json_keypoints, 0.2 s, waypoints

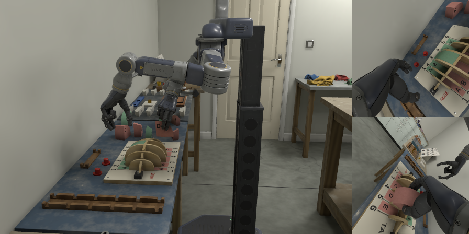R 275 208 120, 26 12 -96, 2 99 13, 42, tips 15 16 124, 23 72 125, 6 72 125, -10 43 56, -22 42 51. L 415 460 202, -25 9 -96, -91 33 26, 68, tips 15 -5 124, 24 -88 126, 6 -88 126, -10 -41 66, -21 -39 59. Base. Camera 111 1568 553, 8 -96 -27, -100 -9 -1
{"right": {"points": [244.0, 194.1, 235.5, 274.3, 177.8, 116.5, 275.6, 238.9, 124.4], "thumb": [15.3, 15.7, 124.2], "index": [23.2, 72.4, 125.2], "middle": [6.0, 72.3, 125.1], "ring": [-10.0, 43.3, 55.8], "little": [-21.8, 41.5, 51.4]}, "left": {"points": [444.5, 449.0, 317.9, 374.8, 474.2, 213.8, 454.3, 445.0, 190.6], "thumb": [15.2, -5.2, 124.0], "index": [24.1, -88.0, 125.6], "middle": [6.4, -87.9, 125.6], "ring": [-9.6, -40.5, 65.6], "little": [-21.3, -38.9, 59.4]}, "base": [0.0, 0.0, 0.000]}

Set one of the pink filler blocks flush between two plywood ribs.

{"right": {"points": [229.5, 222.9, 237.4, 260.3, 216.2, 119.2, 258.5, 263.3, 125.6], "thumb": [14.3, 27.7, 122.2], "index": [22.6, 66.6, 124.3], "middle": [6.6, 66.1, 123.3], "ring": [-10.3, 42.7, 55.9], "little": [-21.2, 41.1, 51.8]}, "left": {"points": [443.2, 448.8, 317.8, 374.6, 473.8, 213.1, 453.6, 444.3, 190.7], "thumb": [14.7, -5.9, 123.7], "index": [24.1, -87.6, 125.6], "middle": [6.3, -87.5, 125.6], "ring": [-9.6, -40.7, 65.6], "little": [-21.1, -39.0, 58.5]}, "base": [0.2, -0.8, 0.000]}
